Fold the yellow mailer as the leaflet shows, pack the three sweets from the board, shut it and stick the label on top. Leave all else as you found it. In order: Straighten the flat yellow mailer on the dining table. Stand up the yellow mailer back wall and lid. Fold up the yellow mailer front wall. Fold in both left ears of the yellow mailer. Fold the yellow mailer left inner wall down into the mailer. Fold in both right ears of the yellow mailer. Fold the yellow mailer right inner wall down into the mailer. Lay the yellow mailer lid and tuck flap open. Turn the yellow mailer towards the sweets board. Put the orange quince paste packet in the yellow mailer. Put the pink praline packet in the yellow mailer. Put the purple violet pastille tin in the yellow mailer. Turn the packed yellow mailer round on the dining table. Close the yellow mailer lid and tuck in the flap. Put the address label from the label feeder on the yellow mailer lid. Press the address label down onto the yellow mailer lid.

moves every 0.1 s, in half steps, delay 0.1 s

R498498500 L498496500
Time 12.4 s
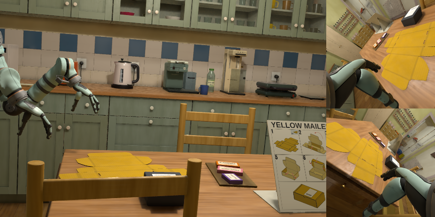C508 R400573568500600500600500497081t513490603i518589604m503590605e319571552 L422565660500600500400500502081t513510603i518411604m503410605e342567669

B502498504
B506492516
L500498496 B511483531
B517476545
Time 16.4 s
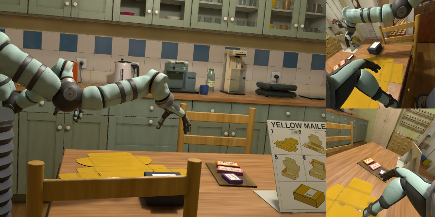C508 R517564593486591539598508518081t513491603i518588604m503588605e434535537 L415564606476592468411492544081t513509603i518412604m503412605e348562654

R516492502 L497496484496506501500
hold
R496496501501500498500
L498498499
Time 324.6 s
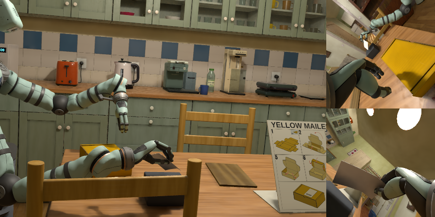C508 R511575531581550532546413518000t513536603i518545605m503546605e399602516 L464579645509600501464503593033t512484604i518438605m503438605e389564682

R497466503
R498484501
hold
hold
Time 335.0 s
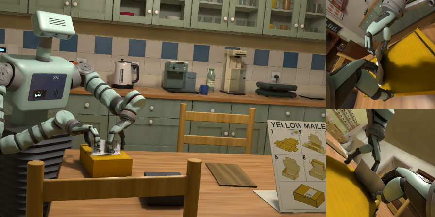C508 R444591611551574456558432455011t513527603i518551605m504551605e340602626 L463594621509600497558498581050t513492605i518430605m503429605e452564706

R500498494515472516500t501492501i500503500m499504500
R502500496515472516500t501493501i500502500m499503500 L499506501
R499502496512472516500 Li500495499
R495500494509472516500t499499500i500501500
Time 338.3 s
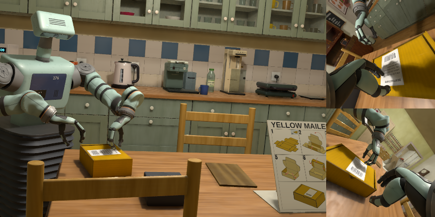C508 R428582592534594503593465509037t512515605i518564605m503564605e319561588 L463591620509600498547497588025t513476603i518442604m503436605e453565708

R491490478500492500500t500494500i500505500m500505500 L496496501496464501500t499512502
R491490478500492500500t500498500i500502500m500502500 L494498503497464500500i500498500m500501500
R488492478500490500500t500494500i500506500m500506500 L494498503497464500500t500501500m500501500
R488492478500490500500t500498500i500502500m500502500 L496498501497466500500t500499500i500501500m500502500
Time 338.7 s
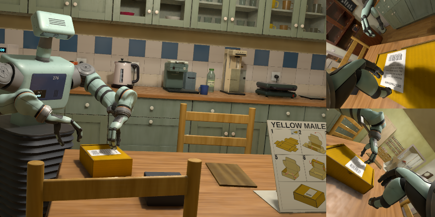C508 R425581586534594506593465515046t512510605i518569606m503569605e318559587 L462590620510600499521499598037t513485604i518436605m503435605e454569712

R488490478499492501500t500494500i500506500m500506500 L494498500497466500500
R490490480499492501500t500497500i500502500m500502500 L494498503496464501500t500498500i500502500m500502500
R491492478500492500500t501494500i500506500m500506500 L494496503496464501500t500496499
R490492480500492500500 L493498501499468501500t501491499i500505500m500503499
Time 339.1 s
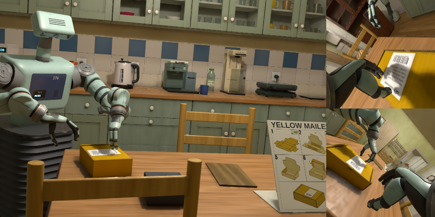C508 R423580581533594508591466522056t512505605i518574606m503574605e317558587 L461591620510600499493502600035t513484604i518437605m503437605e452572713

R492494488 L496508501500480500500t500500501i500501500m500501500
Rt500498500 L500518503t500502500
L501520504m500499500
R501496504 L500514503t500502500
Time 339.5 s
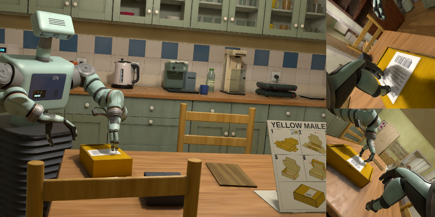C508 R421579578533594509591466525064t513502605i518578606m503578605e318558587 L460593620509600500477502597030t513481605i518439605m503439605e451574712

L500508503
L500504503
L499490501t500502501
L496474501
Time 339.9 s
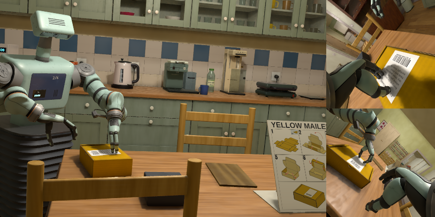C508 R421579578533594509591466525064t513501605i518578606m503578605e318558587 L460594620509600500478502597031t512482604i518439605m503438605e450574712

L483470496
L469480490
L461494487e491492484
L462506485e498490489
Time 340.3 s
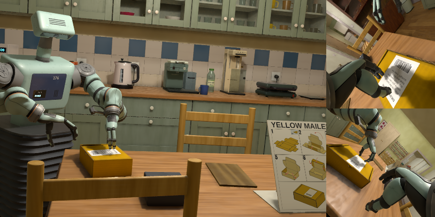C508 R422579578533594509591466525064t513501605i518578606m503578605e318558587 L456590618509600500478502597033t512484605i518439605m503438605e450573710

L476514492e499496496
L493518501
L500516503
L500514503
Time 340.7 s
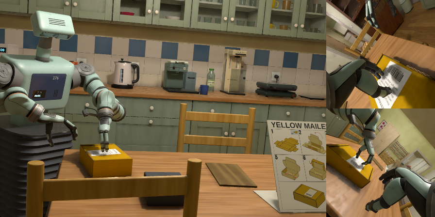C508 R422579578533594509591466525064t513501605i518578606m503578605e318558587 L451593616509600500478502597033t512484605i518438605m503438605e449572709

hold
L500504503
L501490501t502500499
L497474500
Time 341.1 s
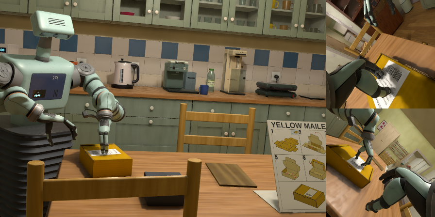C508 R421579578533594509591466525064t513501605i518578606m503578605e318558587 L451594616509600500478502597033t511483605i518438605m503438605e449572709

L483470496t501500500
L468480491e498482486
L461494487e502478485
L464506487e501480486
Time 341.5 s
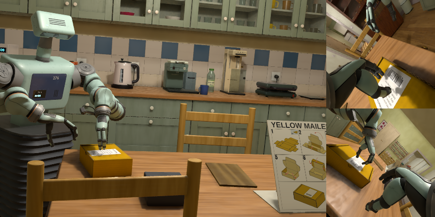C508 R422579578533594509591466525064t513501605i518578606m503578605e318558587 L448590614509600500478502597033t513483604i518438605m503438605e449570707

L479514492e502488493
L493516498e503494500
L498518504e501502504
L501512504
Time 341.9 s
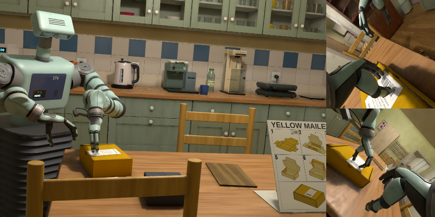C508 R422579578533594509591466525064t513501605i518578606m503578605e318558587 L443594612510600500478502597033t513483605i518438605m503438605e449567705

L500506503
L500502503t500503500i500497500m500497500
L500474503t500504500
L501442504t500505500i500497500
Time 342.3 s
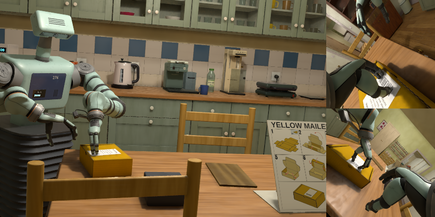C508 R421579578533594509591466525064t513501605i518578606m503578605e318558587 L443595612509600500478502597033t512483604i518438605m503438605e449567706

L505432512497504500500t500504500i500497500m500497500
L510438526499508499500
L521452543500512500500t500504500i500495500m500495500
L533464557501516501500t500502500i500497500m500498500
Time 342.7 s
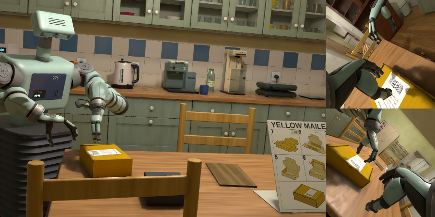C508 R422579578533594509591466525064t513501605i518578606m503578605e318558587 L444582614510600499481503598041t512488604i518434605m503434605e453562706

L538470566501520501500t500505500i500495500m500495500
L539470570500522500500t500502500i500498500m500498500
L539470570500522500500t500506500i500494500m500494500
L539470570501520501500t500502500i500498500m500498500
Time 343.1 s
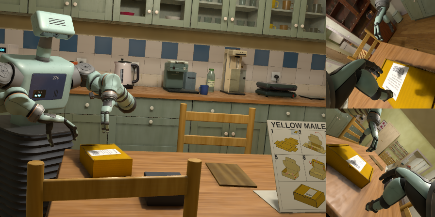C508 R422579578533594509591466525064t513501605i518578606m503578605e318558587 L452575628509600497495503600050t512492604i518429605m503429605e461562718

L538470568501520501500t500506500i500494500m500494500
L535474563501520501500
L524484541500512500500
L509492519501504499500
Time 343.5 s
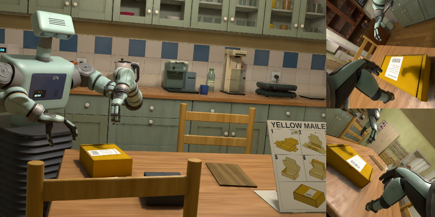C508 R422579578533594509591466525064t513501605i518578606m503578605e318558587 L460570642508600496511503599060t512497604i518424605m503424605e468560731

hold
hold
hold
hold
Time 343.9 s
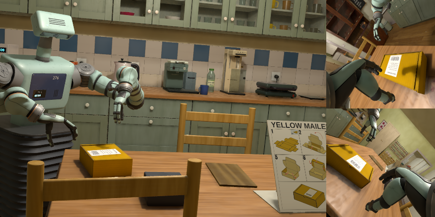C508 R422579578533594509591466525064t513501605i518578606m503578605e318558587 L461569644509600496512502599063t512498604i518423605m503423605e468559733

hold
hold
R499496501
hold
hold
R498496504
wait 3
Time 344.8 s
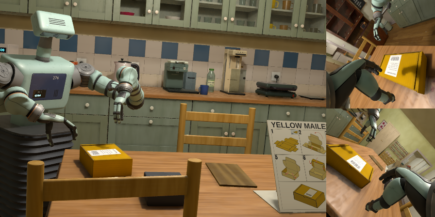C508 R421579578533594509591466525064t513501605i518578606m503578605e318558587 L461569644509600497512502599063t512498604i518423605m503423605e468559733

hold
hold
hold
hold
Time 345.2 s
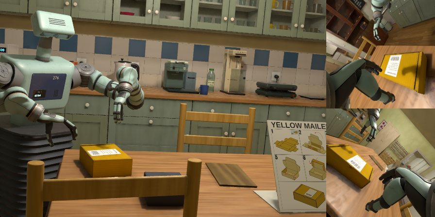C508 R421579578533594509591466525064t513501605i518578606m503578605e318558587 L461569644509600497512502599063t512498604i518423605m503423605e468559733

hold
hold
hold
hold
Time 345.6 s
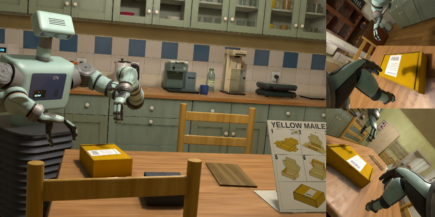C508 R421579578533594509591466525064t513501605i518578606m503578605e318558587 L461569644509600497512502599063t512498604i518423605m503423605e468559733

done
